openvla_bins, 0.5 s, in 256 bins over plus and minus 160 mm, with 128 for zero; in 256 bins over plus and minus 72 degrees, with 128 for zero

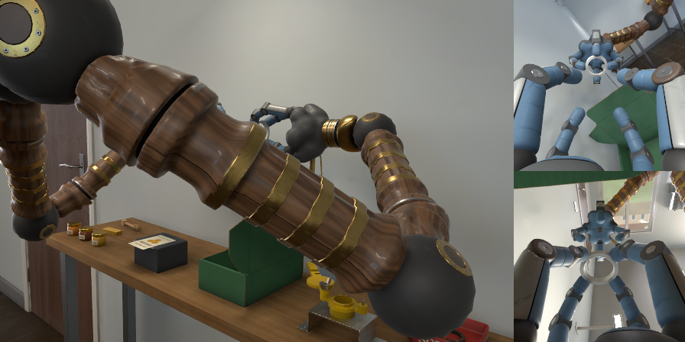R 14 -92 988, -77 -7 64, -43 -69 -58, 49, tips 0 -34 178, 34 0 177, 0 35 178, -35 0 177. L -101 -103 1081, 76 12 -64, -64 2 -77, 76, tips 0 48 179, 48 0 179, 0 -47 179, -47 0 179. Base. Camera 1317, 3 -99 -15

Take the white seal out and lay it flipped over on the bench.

101 124 154 130 128 131 45 128 128 128 128 128 128 128 128 128 128 128 128 151 127 114 128 128 127 100 128 128 128 128 128 128 128 128 128 128 128 128 128 128 128
